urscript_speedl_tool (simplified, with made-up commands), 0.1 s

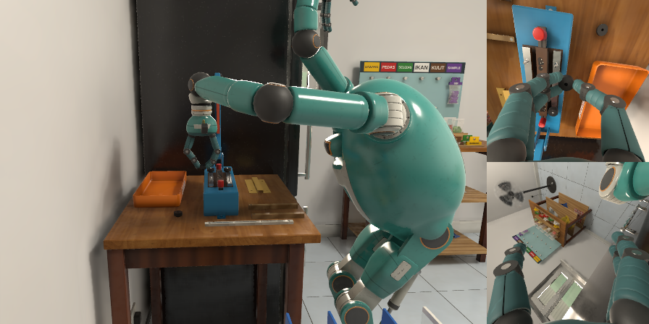R 363 -243 1475, 52 71 47, -72 66 -21, 126, tips 0 -75 146, 12 74 147, -12 74 147. L -121 248 1098, 0 100 0, -99 0 -16, 14, tips 0 16 145, 12 -16 146, -12 -15 146. Base. Camera 381, 0 21 98, 100 -1 0

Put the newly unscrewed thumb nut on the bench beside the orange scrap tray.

right: speedl(in_tool([0.000, 0.000, 0.000, 0.00, 0.00, 0.00]), a=5)
right: rq_move(0)
right: set_thumb([0.000, 0.000, 0.000])
right: set_index([0.000, 0.000, 0.000])
right: set_middle([0.000, 0.000, 0.000])
left: speedl(in_tool([-0.019, 0.059, 0.002, 0.01, 0.00, 2.13]), a=5)
left: rq_move(255)
left: set_thumb([0.000, 0.000, 0.000])
left: set_index([0.000, 0.000, 0.000])
left: set_middle([0.000, 0.000, 0.000])
set_base([0.000, 0.000, 0.00])
